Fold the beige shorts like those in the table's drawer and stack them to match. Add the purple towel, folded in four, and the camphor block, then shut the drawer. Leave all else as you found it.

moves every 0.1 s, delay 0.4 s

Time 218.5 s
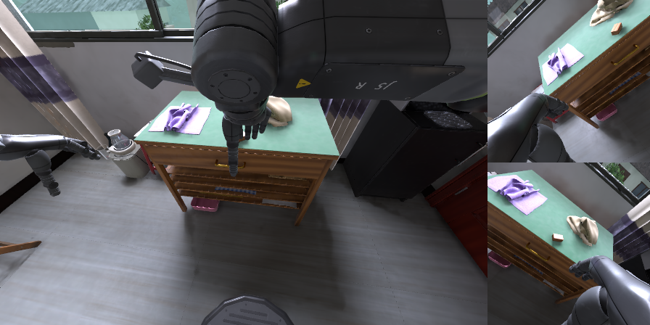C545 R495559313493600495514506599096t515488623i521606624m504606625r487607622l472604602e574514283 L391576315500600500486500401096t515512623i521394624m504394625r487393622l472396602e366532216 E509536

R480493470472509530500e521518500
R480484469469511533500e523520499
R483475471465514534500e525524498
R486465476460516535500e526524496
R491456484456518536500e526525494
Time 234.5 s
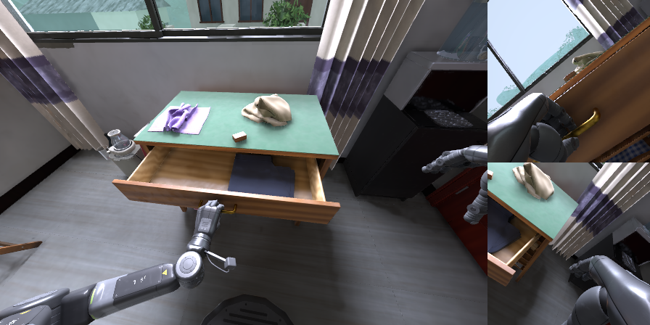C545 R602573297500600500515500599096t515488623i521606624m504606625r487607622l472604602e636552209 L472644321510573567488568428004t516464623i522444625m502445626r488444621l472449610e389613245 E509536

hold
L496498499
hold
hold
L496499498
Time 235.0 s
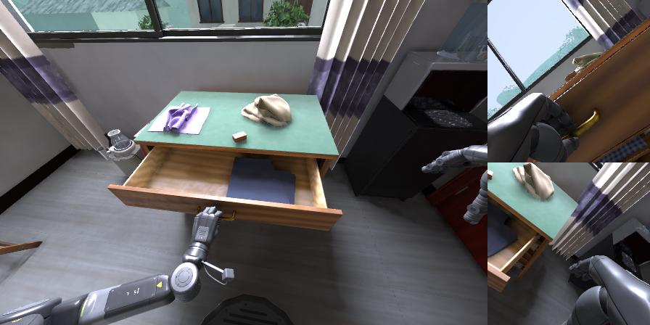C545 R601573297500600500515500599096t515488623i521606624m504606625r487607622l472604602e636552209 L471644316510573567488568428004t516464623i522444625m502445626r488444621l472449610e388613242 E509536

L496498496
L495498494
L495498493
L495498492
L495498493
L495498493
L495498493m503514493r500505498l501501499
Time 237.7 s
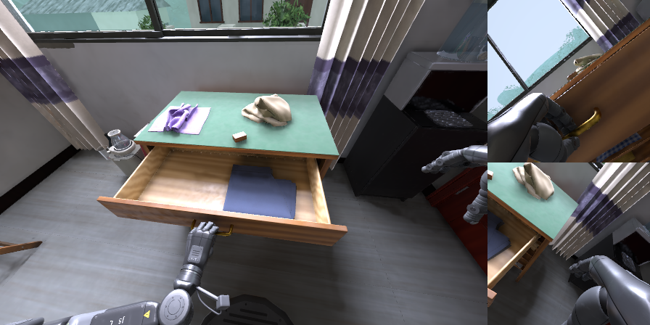C545 R602573297500600500515500599096t515488623i521606624m504606625r487607622l472604602e636552209 L469644302510573567488568428004t517464623i522444625m507445626r488444621l472449609e385611235 E509536

L496498493
L496498493
L496498492
L496498492
L496498493m500514492l501500500
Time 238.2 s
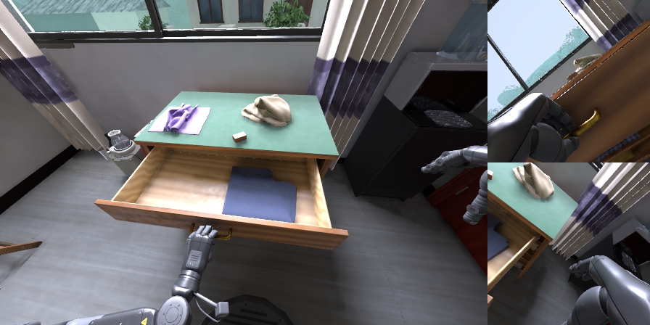C545 R602573297500600500515500599096t515488623i521606624m504606625r487607622l472604602e636552209 L469644299510573567488568428004t517464623i522444625m505445626r488444621l472450609e384610234 E509536

L496498493
L496498493
L495498493m503512494l502501500
L495498494
hold
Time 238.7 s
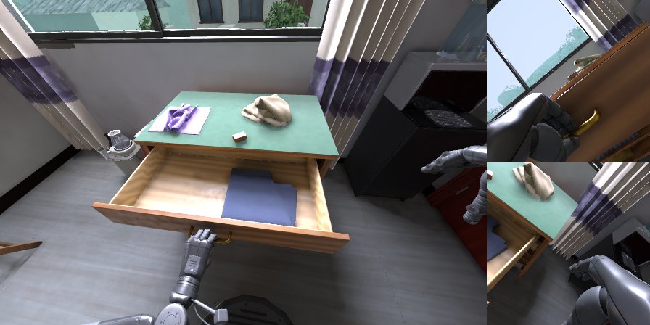C545 R602573297500600500515500599096t515488623i521606624m504606625r487607622l472604602e636552209 L468644296510573567488568428004t517464623i522445625m502445626r488444621l472450609e384610232 E509536

hold
Lm503513493l500501499
hold
L497498501m502514492r501505498
L498498505
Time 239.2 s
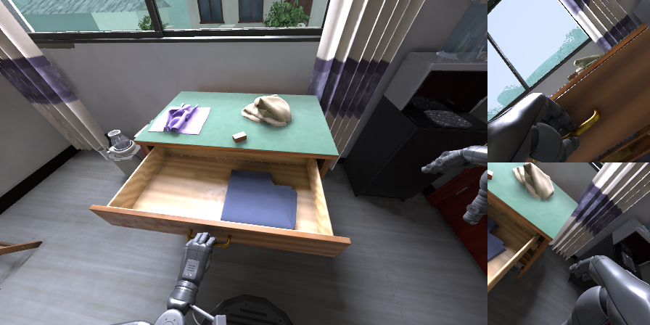C545 R602573297500600500515500599096t515488623i521606624m504606625r487607622l472604602e636552209 L468644294510573567488568428004t517464623i522444625m502445626r488444621l473449609e383609231 E509536

L499498510
L499498516
R499499501 L500497520
L501495523
L501495524
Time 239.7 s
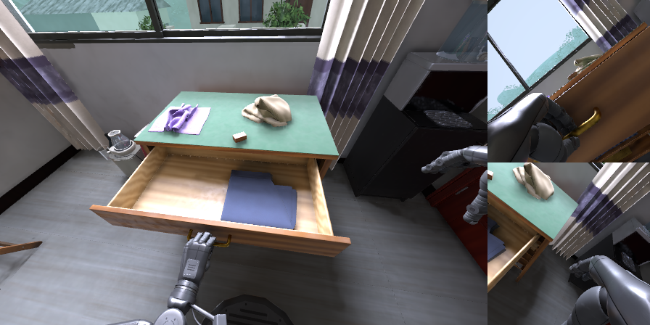C545 R602573297500600500515500599096t515488623i521606624m504606625r487607622l472604602e636552210 L468644295510574567488568427003t517464623i522446625m505446625r488444621l473449609e383609231 E509536

L501495525
L502495526
L502495527
L502495528
L502495529
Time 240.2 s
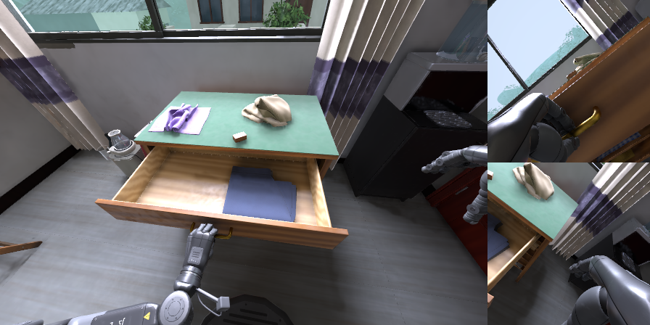C545 R602573297500600500515500599096t515488623i521606624m504606625r487607622l472604602e636552210 L469645303509574567488567427000t517464623i521450623m505450623r488447620l473449609e385611234 E509536

L502495530
L503495531
L503495532
L503494532
L503494532
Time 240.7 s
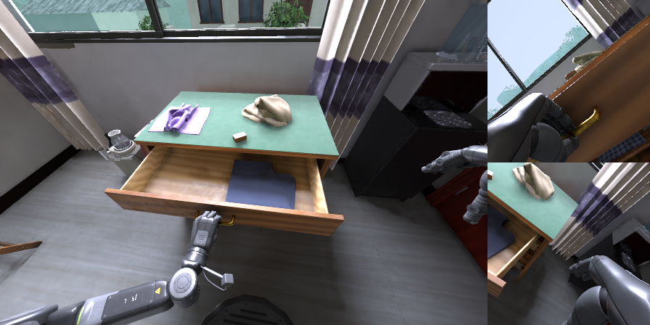C545 R602573297500600500515500599096t515488623i521606624m504606625r487607622l472604602e636552210 L471645315509574567488567427000t517463623i521450623m505451623r488447620l473449609e388613240 E509536

L503494532
L503494533
L503494533
L503494533
L503494532
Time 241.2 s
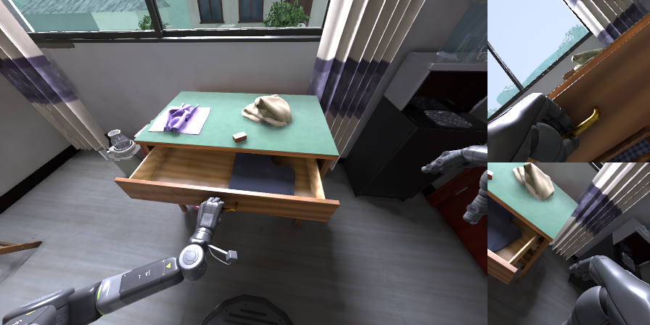C545 R602573297500600500515500599096t515488623i521606624m504606625r487607622l472604602e636552209 L473645329509574567488567427000t517463623i521451623m505451623r488447620l473448609e393615246 E509536

L503494532
L503493532
L503493531
L502493531
L502492530i498516491m500505497
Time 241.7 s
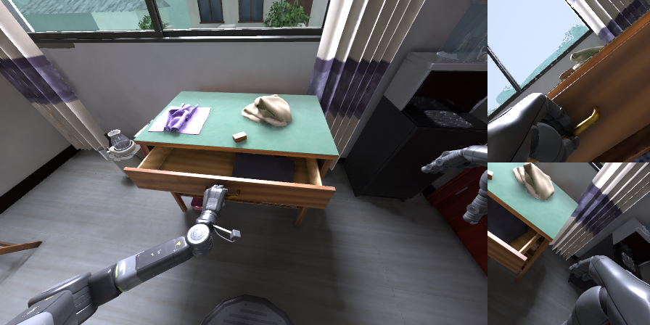C545 R602573297500600500515500599096t515488623i521606624m504606625r487607622l472604602e636552209 L475646343509574567488567427000t517463623i521451623m505452622r488447620l473448609e398617254 E509536

L502492529
L502492528
L502492527
L502492526
L502492525
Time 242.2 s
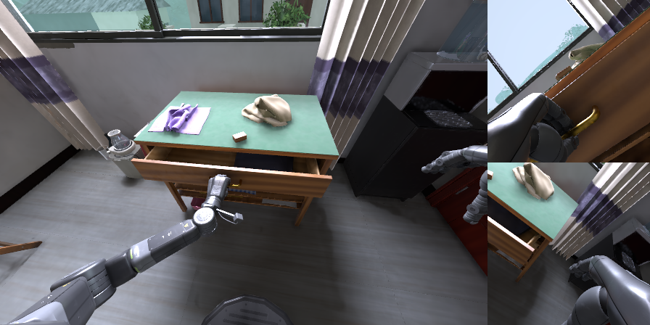C545 R602573297500600500515500599096t515488623i521606624m504606625r487607622l472604602e636552209 L476646357509574567488567427000t517462622i521452623m506453622r489448619l473447609e404617261 E509536

L502491524
L502491522
L501491520
L501491517
L500491514
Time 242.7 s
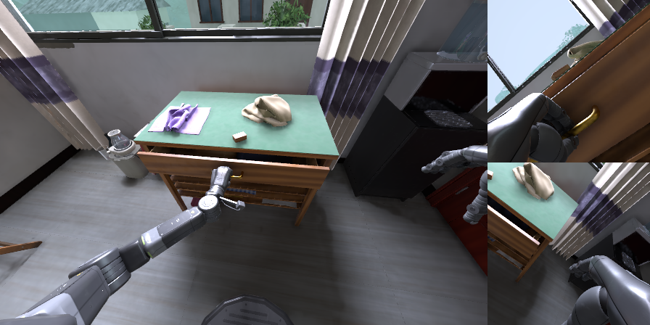C545 R602573297500600500515500599096t515488623i521606624m504606625r487607622l472604602e636552209 L478646368509574567488567427000t517462622i521452623m506453622r489448619l473447610e409617267 E509536

L500491510
L500491508
hold
hold
hold
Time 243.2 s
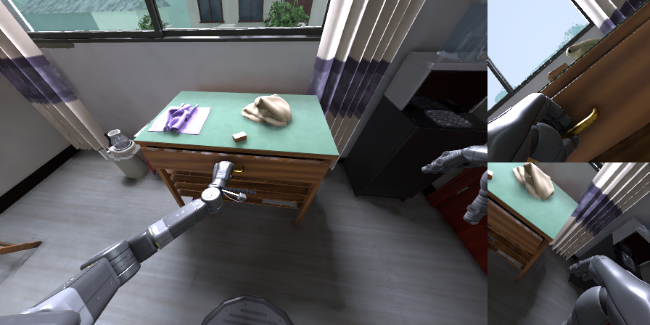C545 R602573296500600500515500599096t515488623i521606624m504606625r487607622l472604602e636552209 L479646376509574567488567427000t517462622i521452623m506453622r489448619l473447610e414617272 E509536

L498489502502499497500t503471486i498512494m499504498l500503499
L498487501t501489496i499504498m500501499l500501500
Lt500501500i500499500m500499500r500499500l500499500
Li499499500r500498500l500498500
Lt500498499i500497500m500498500r500497500l500497500
Lt500495498i500497500m501497500r500497500l500497500
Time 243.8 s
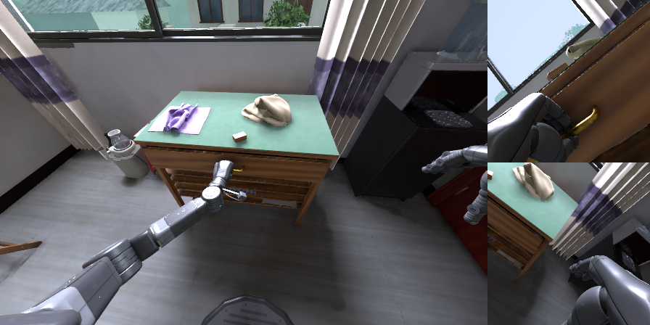C545 R602573296500600500515500599096t515488623i521606624m504606625r487607622l472604602e636552209 L479646377510574567488568427000t517462622i522452623m505453622r489448619l473447610e415617272 E509536

L499496500500500499500t499496498i501492501m501491501r500494501l500494500
Lt498502498i500485502m500485502r500489502l498485500
L499497499t498503499i500485502m499484503r499488502
Lt498502499i499489501m499488502r499490501l500490499
Lt498501500i499494501m499487503
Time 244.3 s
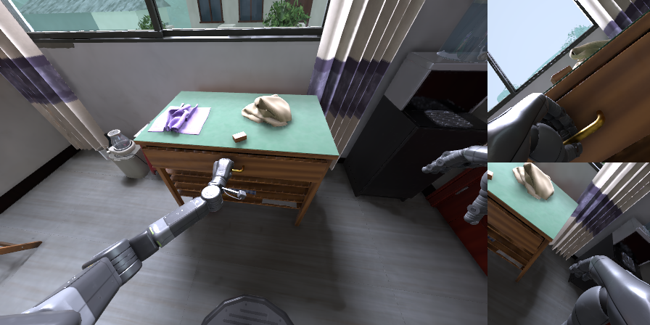C545 R602573296500600500515500599096t515488623i521606624m504606625r487607622l472604602e636552209 L479643377510572568490569428008t517473625i521450623m506451622r489445619l473444610e414617272 E509536

R497499502500498500500t500505501i500495501m500494500r500494500l500496502 L498492493m498487503l501498500
R495499505500495500500t500511501i500489501m500489500r500489500l500492504 L497479481m498486503
R492498508500492500500t500511501i500488501m500488500r500488500l500492504 L494468471498501501500t500505500i500494500m498483501r500494500l500494500
R491498509500490500500t500511500i500489500m500489500r500489500 L491464469496503501500t501510501i500489500m500488500r500489500l500489500e467483498
R490498510501489500500t500512501i500495501m500497500r500494500l501495502 L488461472493505502500t501515501i500484500m500489500r500485500l500485500e462472504
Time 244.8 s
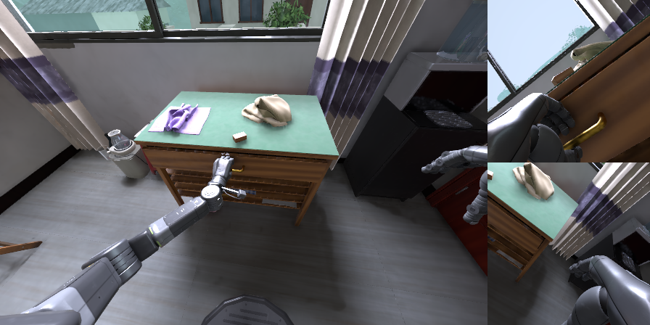C545 R602573297500600500515500599096t515488623i521606624m504606625r487607622l472604602e636552209 L479643377511572568491569429028t515478624i521432625m505438623r488431621l472429609e414617273 E509536

R490498511501489500500t500502500i500499500m500499500r500499500l501495502e499510517 L485458476490508503500t501514501i500485500m501491500r500485500l500486499
R489497512500489500500t500506500i500497500m500498500r500499500 L483455478488510504500t500508500i500490500
R489497513500488500500t501519499i500490500m500493500 L481454479487510505500
R489496513500488500500t500499500i500499500m500497500 L481455480486510505500
R489496513500489500500r500499500 L480456482486510504500
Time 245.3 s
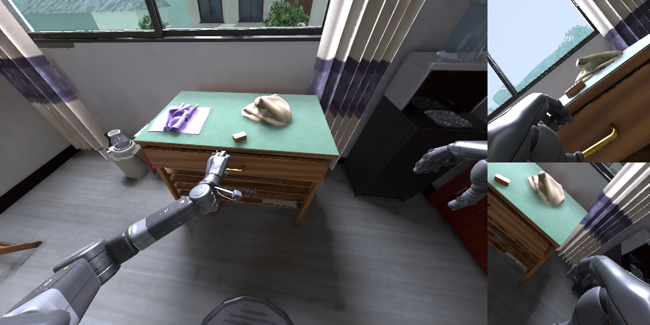C545 R599573301500600500501500600072t515503625i521590626m504592625r488591622l472595607e636554214 L476628366512575565488566426054t515487625i521421626m504417626r488420621l473417610e402610271 E509536

R489497512500489500500 L480458484487510504500
R490497511501489500500 L481460485487510504500
R491497510501489500500 L482462486488511504500
R492497510500489500500 L481464486490513505500
R492497509500490500500 L481467487491514506500
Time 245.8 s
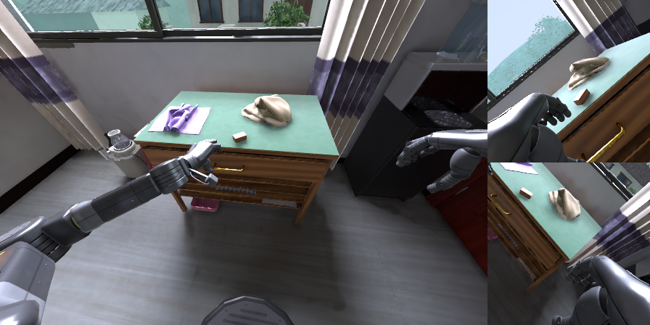C545 R593572307500600499481500598064t515509625i521587626m504588625r488590622l473591608e635560225 L468606355515588545470547417069t515495625i521411626m504411626r488411621l473409608e384587275 E509536

R493497509500490500500 L481468488492514506500
R494498508501491500500 L481470490492514506500
R493498507500490500500 L479471491492514506500
R493497507500490500500 L479472492492514506500
R494497507500490500500 L479474492493514506500
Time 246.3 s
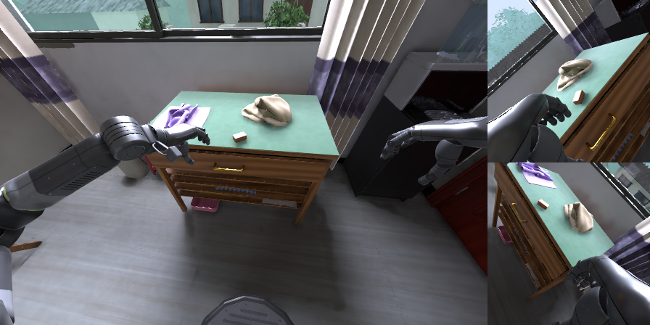C545 R589571313500600500463500593069t515505625i521589626m504589625r488590622l473591608e633563234 L458588348514596525450528418069t515495625i521411626m504411626r488411621l473409608e376569273 E509536

R495498506501491500500 L479475493493514507500
R495498505500491500500 L479477495492514507500
R496498504500492500500 L483482497494511505500
L491490498497506503500
L497497498499502501500
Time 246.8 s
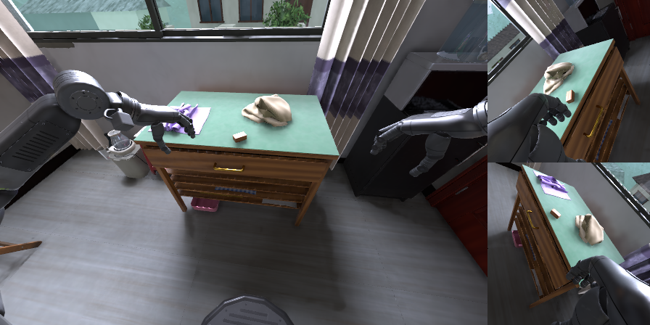C545 R586570317500600500448500585069t515505625i521589626m504589625r488590622l473591608e631564241 L448575343508599509430512430069t515495625i521411626m504411626r488411621l473409608e376562274 E509536

hold
L500499499
hold
hold
hold
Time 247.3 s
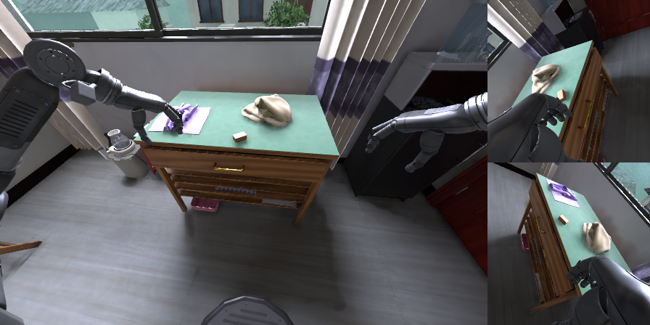C545 R585570319500600500439500579069t515505625i521589626m504589625r488590622l473591608e629565244 L441568341501600500419501441069t515495625i521411626m504411626r488411621l473409608e378559277 E509536

R500498498 L501500499
hold
hold
R500499499
hold
hold
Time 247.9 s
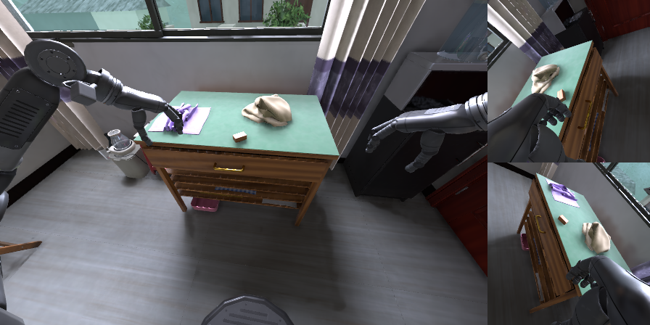C545 R585570319500600500439500580069t515505625i521589626m504589625r488590622l473591608e629565244 L441568341501600500419501441069t515495625i521411626m504411626r488411621l473409608e378559277 E509536

B505500500
B513501500
B522502500
B531502499
L500500502 B540502499
B547503499
B552504499
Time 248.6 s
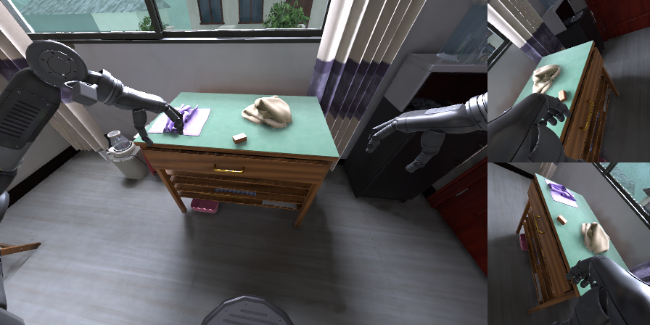C545 R585570319500600500439500580069t515505625i521589626m504589625r488590622l473591608e629565244 L441568342501600501419502441069t515495625i521411626m504411626r488411621l473409608e378560278 E509536

B557504499
B560504499
B563504499
B564504499
B563504499
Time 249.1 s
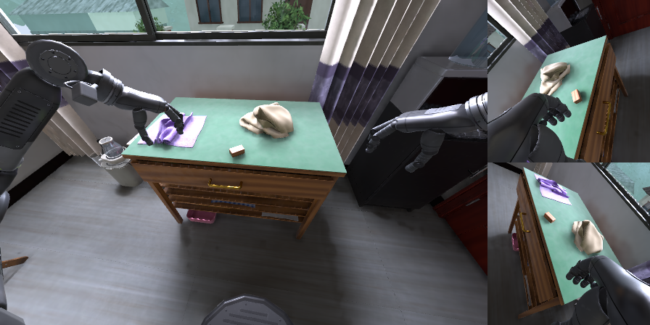C545 R585570319500600500439500580069t515505625i521589626m504589625r488590622l473591608e629565242 L441568341501600500419501441069t515495625i521411626m504411626r488411621l473409608e378560275 E509536

B560504499
B556504499
B551504499
B545503499
B538503500
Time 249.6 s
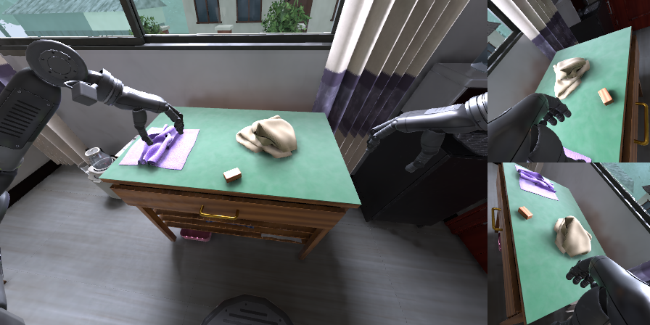C545 R585570319500600499439500580069t515505625i521589626m504589625r488590622l473591608e629565240 L441568341501600500419501441069t515495625i521411626m504411626r488411621l473409608e378559274 E509536

B530502500
B522501500
B512501499
hold
hold
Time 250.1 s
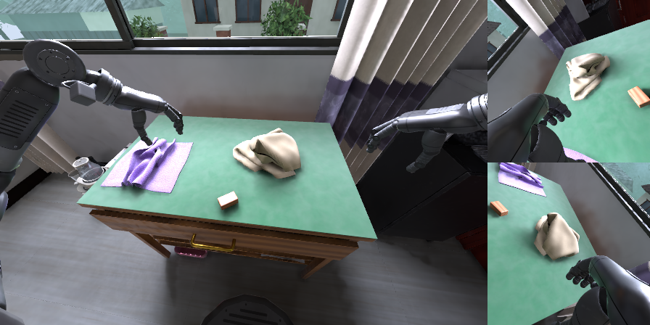C546 R585570318500600500439500580069t515505625i521589626m504589625r488590622l473591608e629565241 L441568341501600500419501441069t515495625i521411626m504411626r488411621l473409608e378559275 E509536

hold
hold
hold
hold
hold
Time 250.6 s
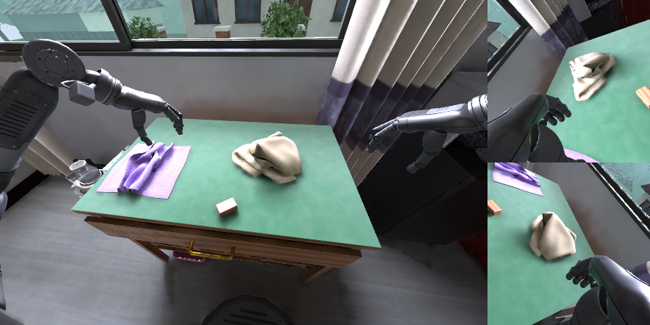C545 R585570318500600500439500580069t515505625i521589626m504589625r488590622l473591608e630565244 L441568341502600501419502441069t515495625i521411626m504411626r488411621l473409608e378559277 E509536

hold
R500499499 E496501
E482507
E467513
E463515
